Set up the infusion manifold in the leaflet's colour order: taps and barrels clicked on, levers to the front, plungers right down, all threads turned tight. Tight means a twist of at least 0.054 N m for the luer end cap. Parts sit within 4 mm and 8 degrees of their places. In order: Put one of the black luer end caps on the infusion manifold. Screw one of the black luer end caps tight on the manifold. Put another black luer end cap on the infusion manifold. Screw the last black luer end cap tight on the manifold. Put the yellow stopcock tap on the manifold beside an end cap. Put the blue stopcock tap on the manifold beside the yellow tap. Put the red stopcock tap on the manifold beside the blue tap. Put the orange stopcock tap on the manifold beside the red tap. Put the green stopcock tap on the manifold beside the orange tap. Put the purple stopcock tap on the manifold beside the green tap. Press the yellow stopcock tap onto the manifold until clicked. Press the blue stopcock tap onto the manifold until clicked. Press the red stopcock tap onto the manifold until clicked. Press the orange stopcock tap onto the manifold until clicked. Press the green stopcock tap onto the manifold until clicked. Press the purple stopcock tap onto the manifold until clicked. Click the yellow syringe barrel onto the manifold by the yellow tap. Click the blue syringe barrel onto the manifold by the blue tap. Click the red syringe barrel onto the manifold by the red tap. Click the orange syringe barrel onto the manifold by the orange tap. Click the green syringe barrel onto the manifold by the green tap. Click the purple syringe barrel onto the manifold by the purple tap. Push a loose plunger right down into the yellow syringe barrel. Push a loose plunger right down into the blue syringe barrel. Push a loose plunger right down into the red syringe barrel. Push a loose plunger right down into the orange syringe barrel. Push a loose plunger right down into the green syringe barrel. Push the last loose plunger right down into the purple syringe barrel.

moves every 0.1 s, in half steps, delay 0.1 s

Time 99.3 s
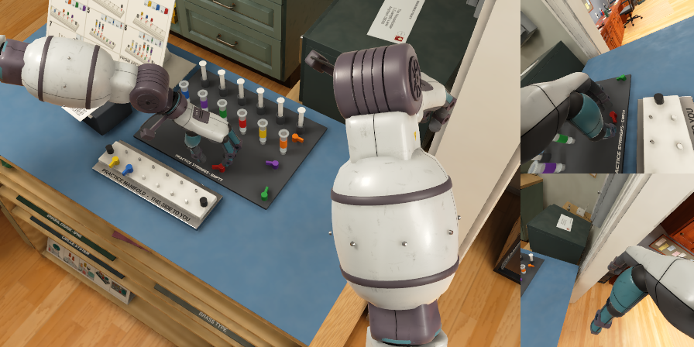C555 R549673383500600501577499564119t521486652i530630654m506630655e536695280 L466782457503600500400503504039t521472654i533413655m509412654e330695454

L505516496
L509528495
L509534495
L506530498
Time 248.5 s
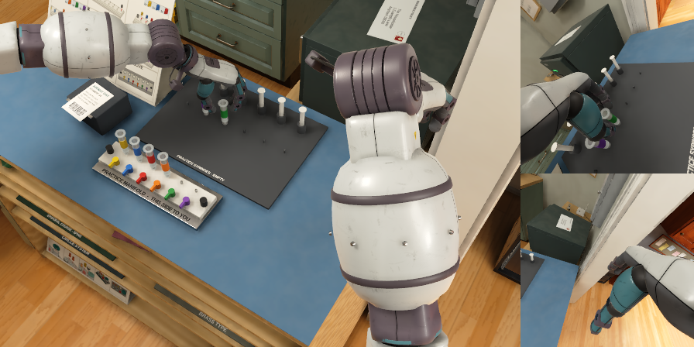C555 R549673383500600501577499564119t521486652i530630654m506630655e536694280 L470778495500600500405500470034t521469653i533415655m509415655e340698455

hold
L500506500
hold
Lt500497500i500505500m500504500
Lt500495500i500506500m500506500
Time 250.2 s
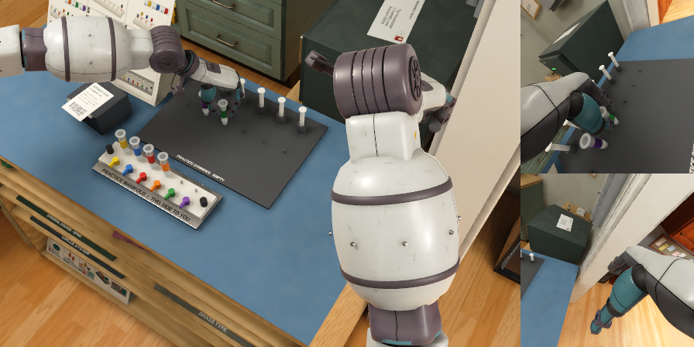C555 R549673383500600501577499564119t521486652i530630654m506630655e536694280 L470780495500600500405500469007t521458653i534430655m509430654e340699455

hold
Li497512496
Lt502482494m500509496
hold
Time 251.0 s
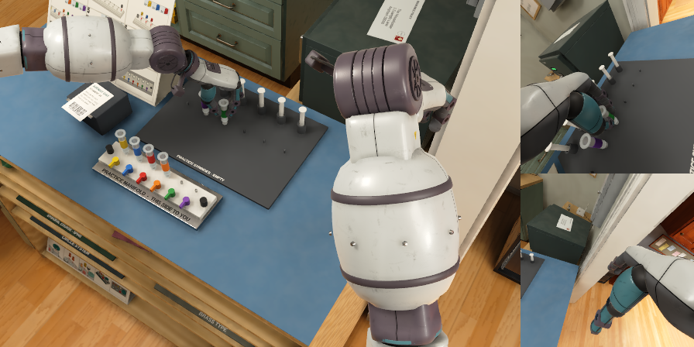C555 R549673383500600501577499564119t521486652i530630654m506630655e536694280 L470780495500600500405500469006t522457653i535430655m509430654e340698455

L498466494
L496448487
L485438467
L471440442e454476494
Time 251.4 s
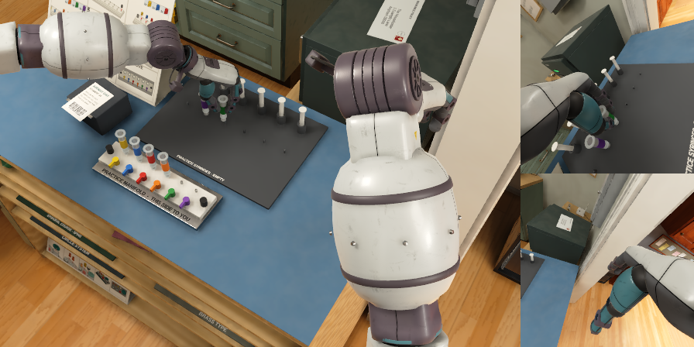C555 R549673383500600501577499564119t521486652i530630654m506630655e536694280 L470774494500600500405500469006t522457653i535430655m509430654e338697455

L460452420e440474490
L457462411
L455472405
L454484401
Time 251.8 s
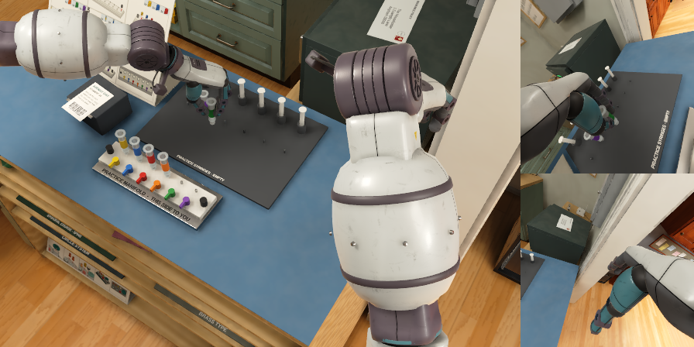C555 R549673383500600501577499564119t521486652i530630654m506630655e536694280 L463764480500600501405501469006t522457653i535430655m509430654e327692453

L454490401
L454494401e447502485
L455502403e453500485
L458506406e462504487
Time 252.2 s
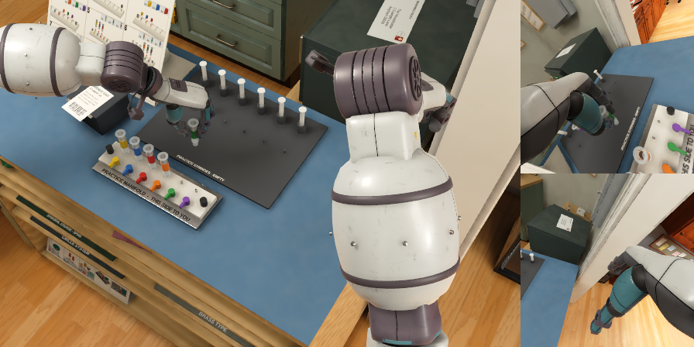C555 R549673383500600501577499564119t521486652i530630654m506630655e536694280 L454761460500600501405501469006t522457653i535430655m509430654e315693450

L466514425e467506489
L475528447
L487534473i497512495
L494536489
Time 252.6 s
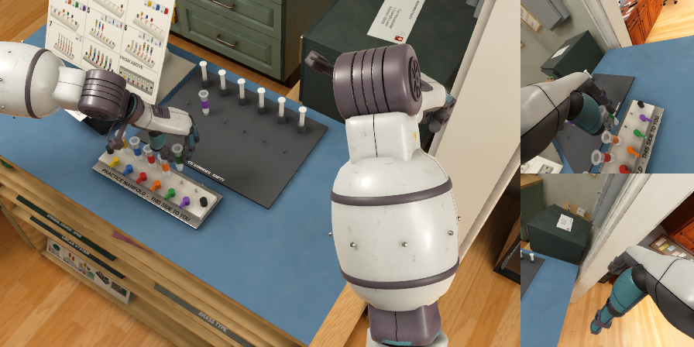C555 R549673383500600501577499564119t521486652i530630654m506630655e536694280 L447764444500600501405501469006t522457653i535430655m509430654e308694447

L499532498498502501500
L500522500
L500514500
L500508500
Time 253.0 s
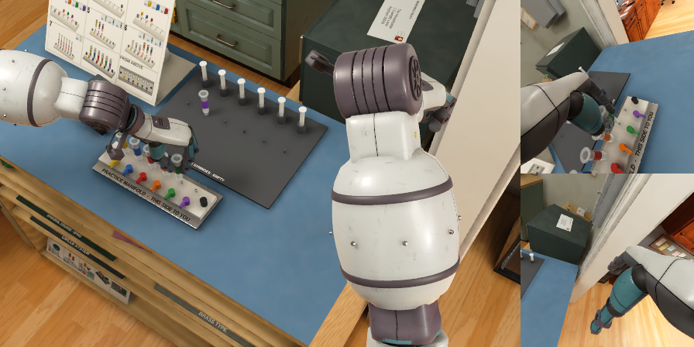C555 R549673383500600501577499564119t521486652i530630654m506630655e536694280 L446770443500600500405500469005t522457653i535431655m509430654e308696448

L500506500
hold
hold
hold
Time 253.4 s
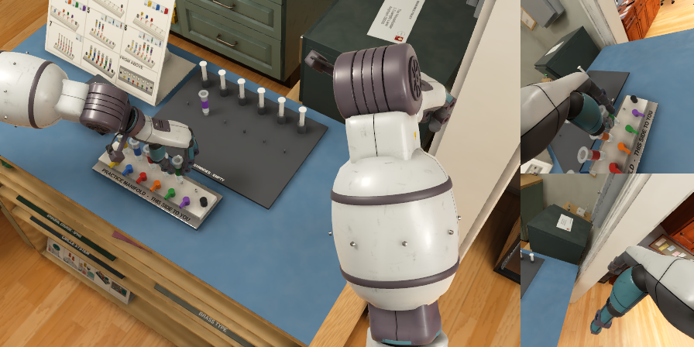C555 R549673383500600501577499564119t521486652i530630654m506630655e536694280 L446772443500600500405500470005t521456653i535431655m509431654e308697448

hold
L500500500501500497500
L500502500503500495500
L497504499504500492500
L497506499
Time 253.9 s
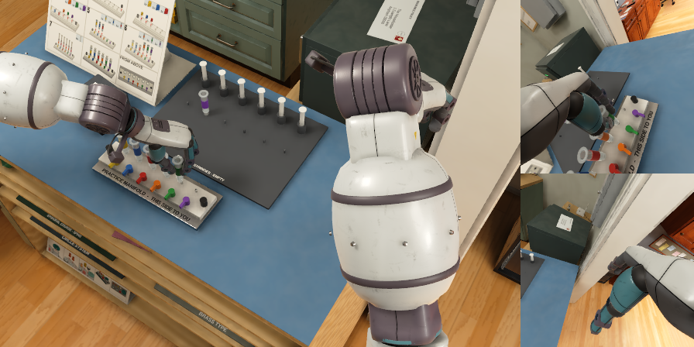C555 R549673383500600501577499564119t521486652i530630654m506630655e536694280 L446772443502600501405502470005t521456653i535431655m509431654e308697447

L497506499503500495500
L500510500
L501514502
L503516501t503482494i496512495
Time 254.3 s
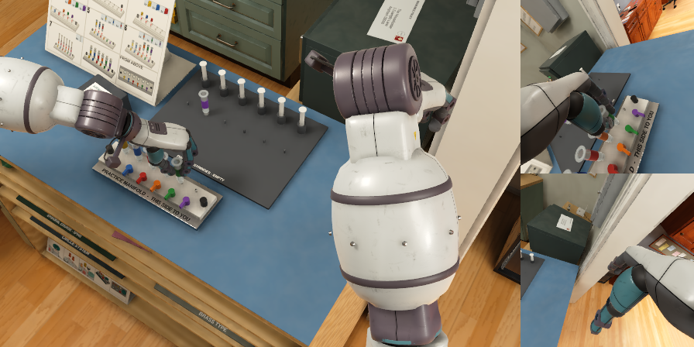C555 R549673383500600501577499564119t521486652i530630654m506630655e536694280 L446773443505600503405506470005t521456653i535431655m509431654e306698447

L500516500
hold
L498512501
hold
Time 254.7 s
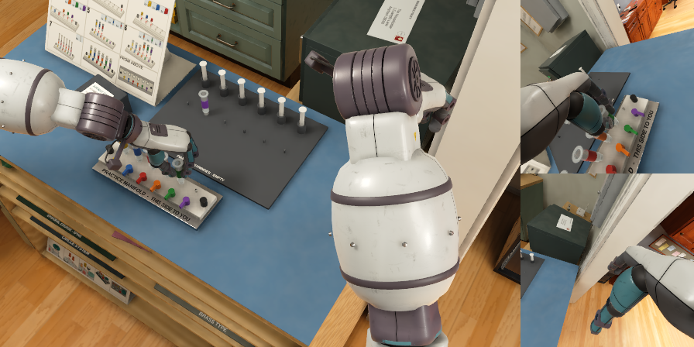C555 R549673383500600501577499564119t521486652i530630654m506630655e536694280 L446774443505600503405506470005t522457653i534431655m509431654e306699447

hold
L498518501t503477492i496515494m499510496
L498526501t503475491i496516494
L496530501
L497534503i497513495m500511495
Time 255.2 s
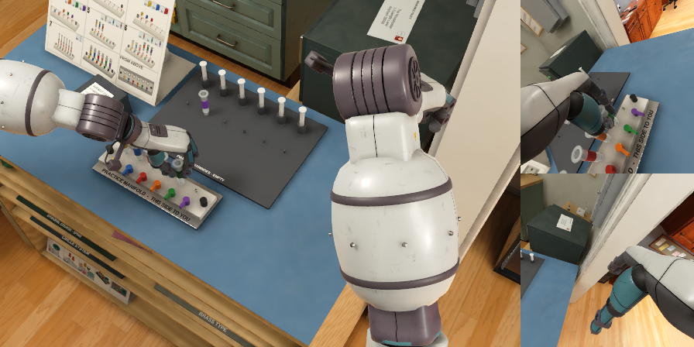C555 R549673383500600501577499564119t521486652i530630654m506630655e536694280 L446775443506600503405507470005t521456653i534431655m508431654e306699447

L497534503
L497526503
hold
hold
L499516503
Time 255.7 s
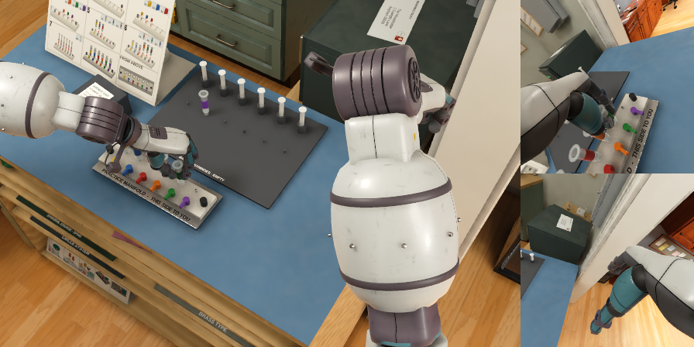C555 R549673382500600501577499564119t521486652i530630654m506630655e536695280 L446776443506600504405507470005t522456653i534431655m509431654e306699447

L499508503t502477492m499510496
L501498502t502478492i497512495e504494501
L501492502e504488501
L503492501
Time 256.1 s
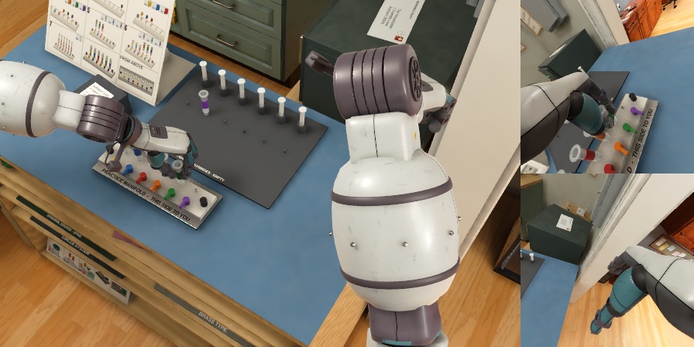C555 R549673383500600501577499564119t521486652i530630654m506630655e536695280 L446776443505600503405506470005t522456653i535431655m508431654e306699447

hold
Lt502479493i497511496
L500494500
Lm500509495
L500496500
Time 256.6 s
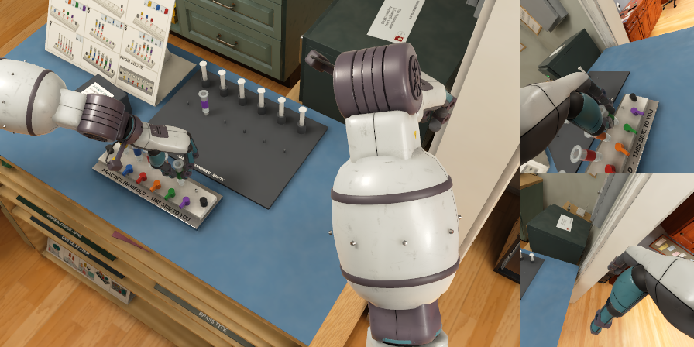C555 R549673383500600501577499564119t521486652i530630654m506630655e536694280 L446776443505600503405506470005t522456653i535431655m508431654e307698447

L502500499
Lt501490497i498506498m500505498
Lt500499500i499500500m499500500
Lt500501500i500499500
Lm500499500
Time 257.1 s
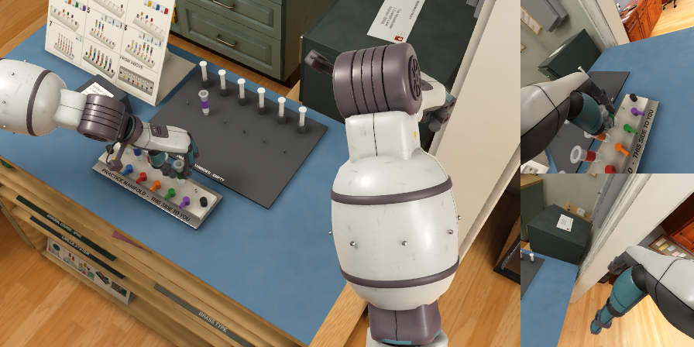C555 R549673383500600501577499564119t521486652i530630654m506630655e536694280 L446776443505600503405506470007t522457653i535430655m508430655e307698447

Lt500500499i500499500
Lt500500499i500499500m501498500
Lt500504500i500495500m500494500
Lt500509500i500490499m500488500
Lt500511500i499485498m500484499
Lt500507500i499491499m501491500
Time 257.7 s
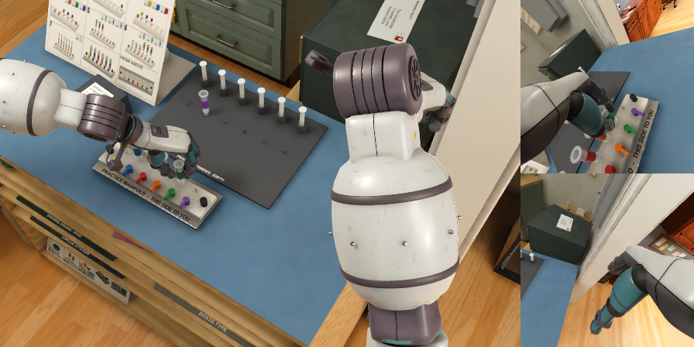C555 R549673383500600501577499564119t521486652i530630654m506630655e536694280 L446776443505600503405506470017t521462653i535424655m508424655e307698447

Lt500502500i499497500m501497500
hold
hold
hold
L500496500
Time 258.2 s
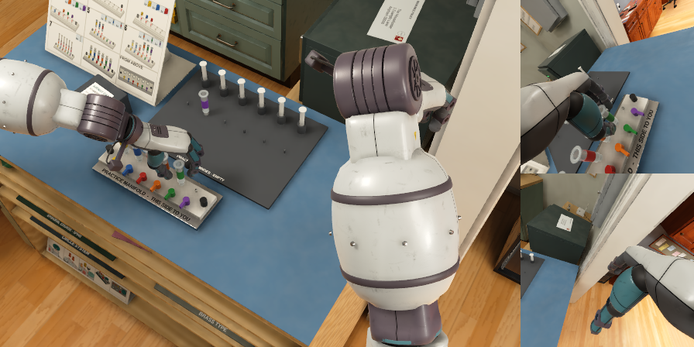C555 R549673383500600501577499564119t521486652i530630654m506630655e536694280 L446776443505600503405506470032t521468653i534416654m509416654e307698447

L500484500
L500464500
L500442500
L501432510t500501500i500499500m500499500
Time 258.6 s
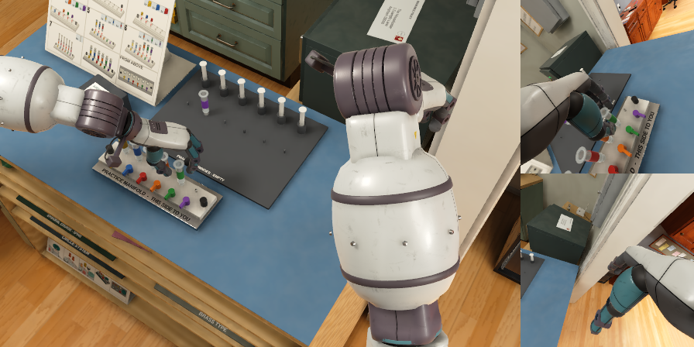C555 R549673383500600501577499564119t521486652i530630654m506630655e536694280 L446771443505600503405506470032t521468653i534416654m509416654e306697447

L505434530
L510448558
L515464586499500503500
L516478604497500503500e526484509
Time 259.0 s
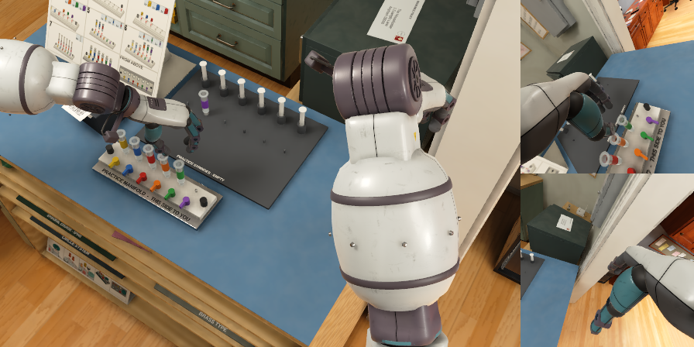C555 R549673383500600501577499564119t521486652i530630654m506630655e536694280 L447759450505600503405506470033t521469653i534415654m509415654e305695446

L519488612e528484510
L517498614499498503500
L517506612
L516512610501500504500
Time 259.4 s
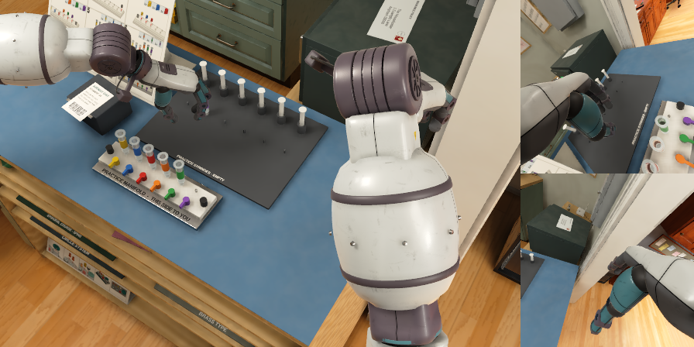C555 R549673383500600501577499564119t521486652i530630654m506630655e536694280 L451757473503600500405503469033t521469653i534415654m509415654e311692448

L518516610501500502500
L517524606501500502500e553498515
L515528594501500502500
L510530572
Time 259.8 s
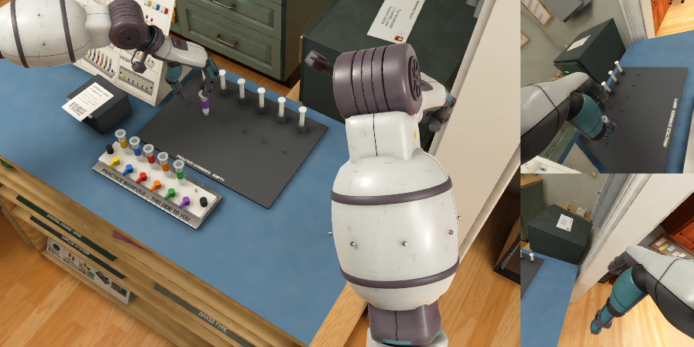C555 R549673383500600501577499564119t521486652i530630654m506630655e536694279 L454760495501600500405501470033t521469653i534415654m509415654e321693451

L506532544
L503528522
L501520508
L501514502500498500500
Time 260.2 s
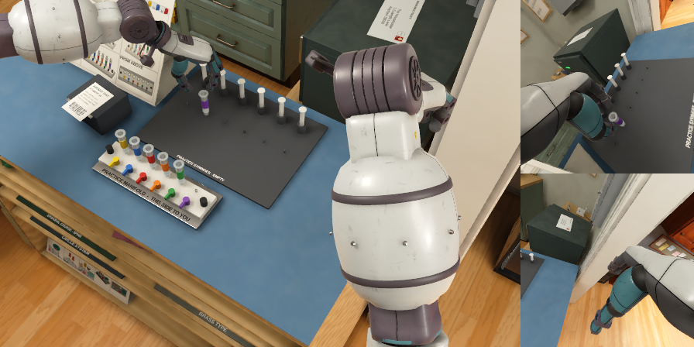C555 R549673383500600501577499564119t521486652i530630654m506630655e536694279 L455766503500600500405500470033t521469653i534415654m509415654e327695453

L499510498
hold
L500502500
hold
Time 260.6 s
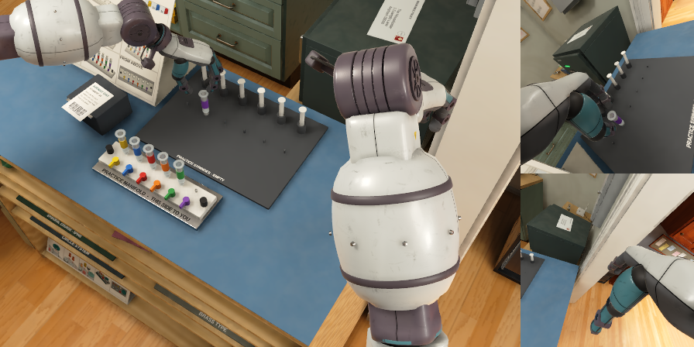C555 R549673383500600501577499564119t521486652i530630654m506630655e536694279 L455768503500600500405500469033t521469653i534415654m509415654e327695453

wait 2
L502508499
L506518498
L508532499
L511538501
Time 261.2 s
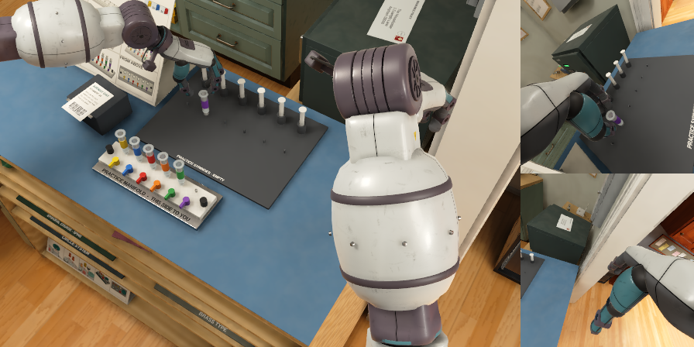C555 R549673383500600501577499564119t521486652i530630654m506630655e536694279 L456770503500600500405500469033t521469653i534415654m509415654e328696453

L506542500
L504540499e511506503
L502532499
L500522500
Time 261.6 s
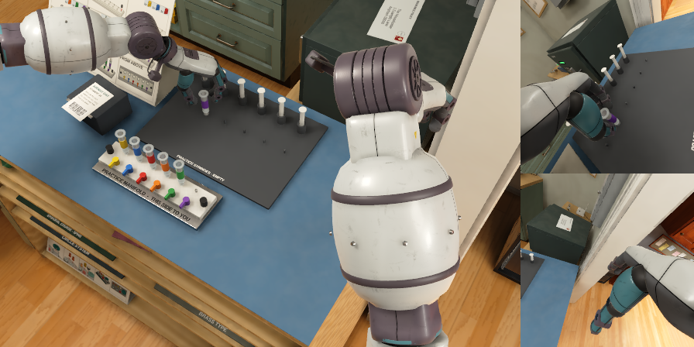C555 R549673383500600501577499564119t521486652i530630654m506630655e536694280 L457778503500600499405500469033t521469653i534415654m509415654e330698454

L500510500
L500504500
L500502500501502502500
Lt500499500i500501500m500501500
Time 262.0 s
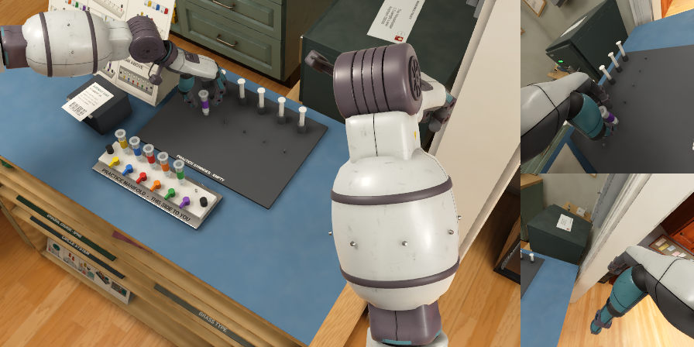C555 R549673383500600501577499564119t521486652i530630654m506630655e536694280 L457780503500600500405500469033t521469653i534415654m509415654e331699454

L500500500500500500500t500495500i500504500m500505500
hold
Li500504500m500505500
Lt500497500i500504500m500505500
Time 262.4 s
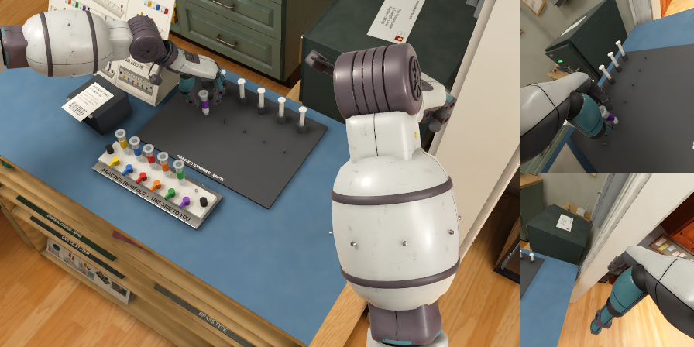C555 R549673383500600501577499564119t521486652i530630654m506630655e536694280 L457780503500600500405500469025t522465653i534419654m509419654e331699454

Lt500497500i500504500m500505500
Lt500497500i500504500m500505500
Lt500496500i500504500m500505500
Lt500496500i500504500m500505500
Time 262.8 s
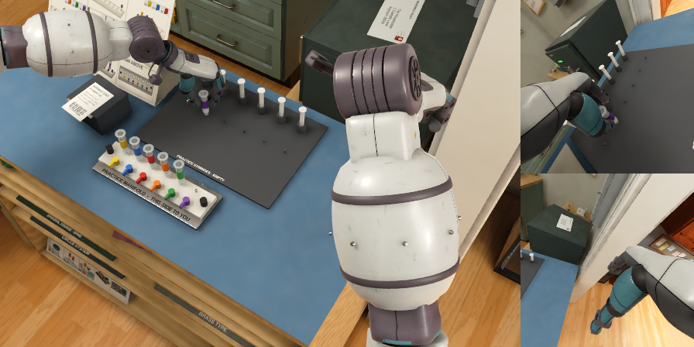C555 R549673383500600501577499564119t521486652i530630654m506630655e536694280 L457780503500600500405500469017t522461653i534423654m509425654e331699454

Lt500496500i500504500m500505500
Lt499496500i500505500m500505500
Lt499501500i500505500m499500500
Lt500496499i499501500m500502499
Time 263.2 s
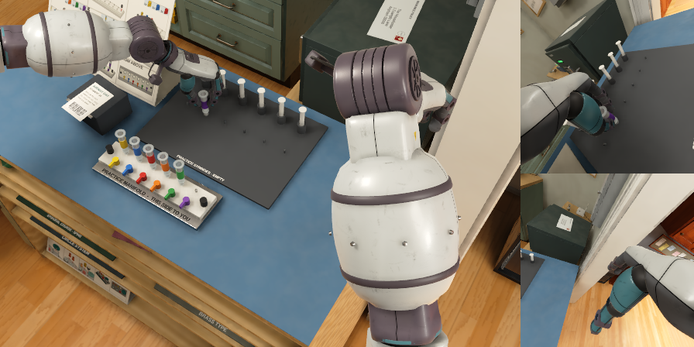C555 R549673383500600501577499564119t521486652i530630654m506630655e536694280 L457780503500600500405500469010t522459654i534428655m509429655e331699454

Lt501488496i499503498m499505497
Lt502485496i499504498m500506497
Li499505498
Li499507498m500506498
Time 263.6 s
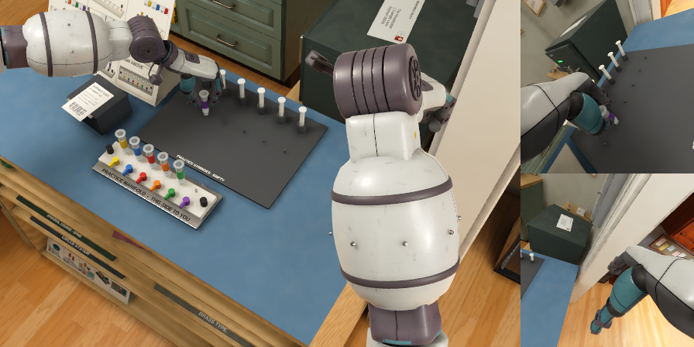C555 R549673383500600501577499564119t521486652i530630654m506630655e536694280 L457780503500600500405500469008t522457653i534427655m509430654e331699454

hold
hold
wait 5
L500498500
L500488500
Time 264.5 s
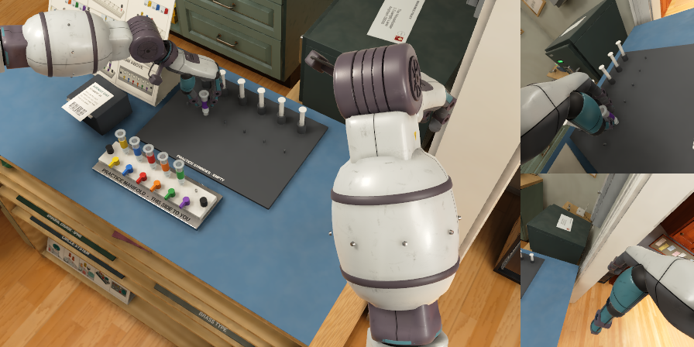C555 R549673383500600501577499564119t521486652i530630654m506630655e536694280 L457780503500600500405500469007t522457653i534428655m509430654e331699454

L499474498
L500452487
L499436469
L500432439e466472492
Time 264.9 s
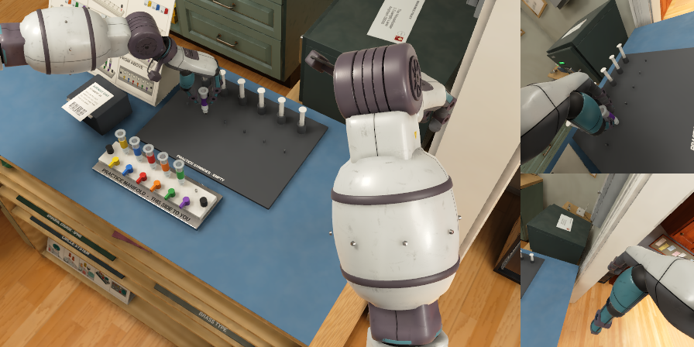C555 R549673383500600501577499564119t521486652i530630654m506630655e536694280 L457776502500600500405500469007t522457653i534428655m509430655e330698453

L497444411e466472492
L497458392t502486496i498508497m499507497
L496468388t502484495i498509497m499508496
L495478386t502483494
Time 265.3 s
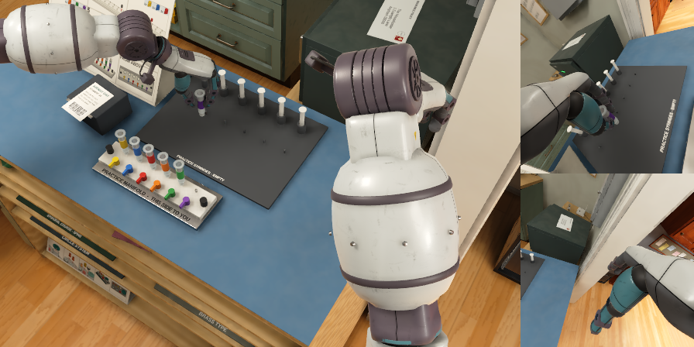C555 R549673383500600501577499564119t521486652i530630654m506630655e536694280 L457764486500600500405500469007t522457653i534428655m509430654e323693452

L497484384
L496494382e484490495
L496498382i497510496
L497504384
